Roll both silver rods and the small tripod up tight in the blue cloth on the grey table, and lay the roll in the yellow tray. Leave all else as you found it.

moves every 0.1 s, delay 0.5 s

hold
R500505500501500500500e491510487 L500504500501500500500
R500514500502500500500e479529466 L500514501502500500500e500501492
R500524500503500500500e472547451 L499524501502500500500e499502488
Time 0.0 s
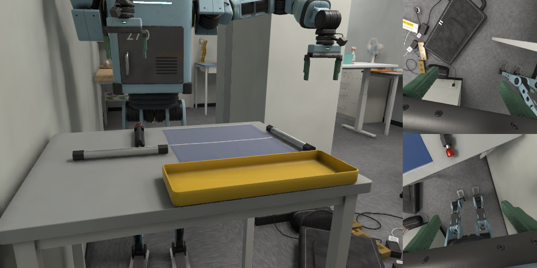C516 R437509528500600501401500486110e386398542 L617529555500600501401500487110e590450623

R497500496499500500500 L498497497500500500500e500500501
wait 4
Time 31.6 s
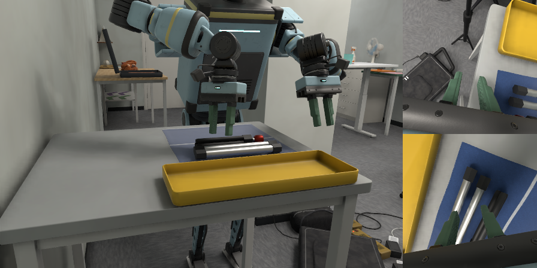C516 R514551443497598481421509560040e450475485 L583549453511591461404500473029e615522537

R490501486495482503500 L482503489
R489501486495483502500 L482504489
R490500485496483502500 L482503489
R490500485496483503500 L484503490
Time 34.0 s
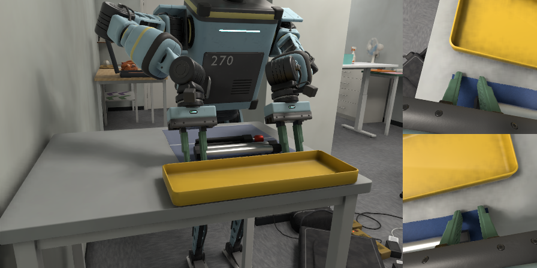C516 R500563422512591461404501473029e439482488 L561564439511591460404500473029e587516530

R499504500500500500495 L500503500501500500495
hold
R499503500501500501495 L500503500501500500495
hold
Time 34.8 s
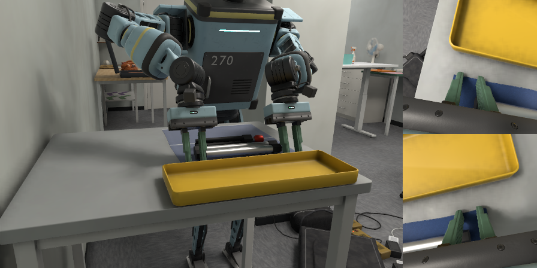C516 R500563422512591461404501473019e439482488 L560564439511591461404500473020e587516530

R498504499501501500497 L501503500501500500497
hold
R497503500500500501497 L502503500500500500497
hold
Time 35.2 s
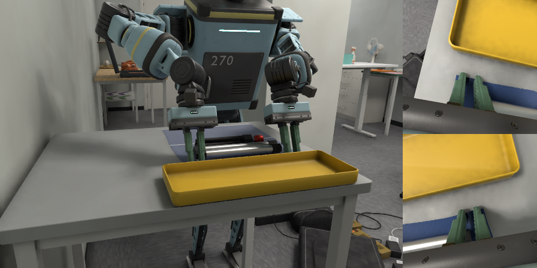C516 R500563422512591461404501473010e439482488 L560564439511591460404500474011e587516530

R496504499
hold
L504503500501499499497
hold
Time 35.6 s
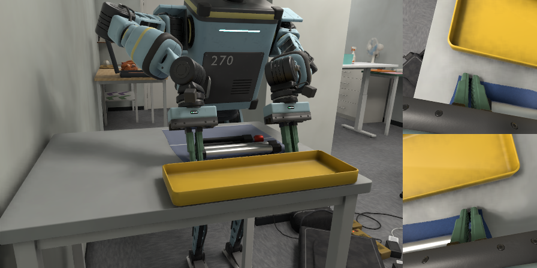C516 R500563422512591461404502474002e439483488 L560564439510591461403500474003e587516530

hold
R496499502 L502498503e506499500
R496493506 L500492506500499499500
R497485511499501501500 L498483511499499499500
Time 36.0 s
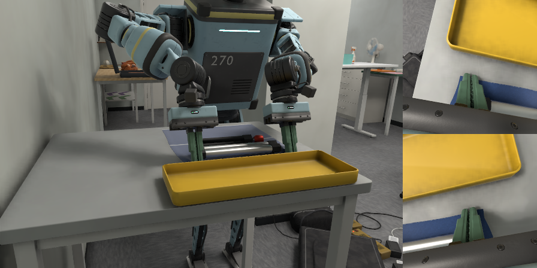C516 R501563422512591461404501473002e439483488 L560564439510591460403499474002e587516530

R497478515498501500500 L497477515498500499500
R496476517497500500500 L496475517497500498500
R496476517497500499500 L496477517497499498500
R495479517497500499500 L496479517496499499500
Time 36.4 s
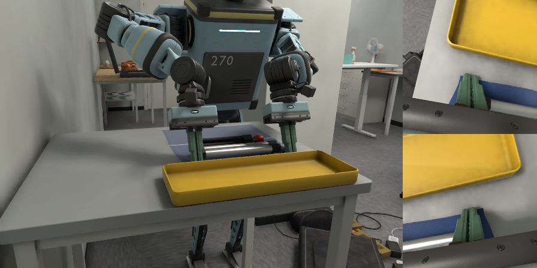C516 R500562424512591461404501473002e438482489 L559563440510591460403500474002e589516530

R495481518497500499500 L496480519495500499500
R495484520497500499500e484492511 L495484521496500498500
R494486522497501499500 L494487522496500498500
R494489523497500499500 L494490523496500499500
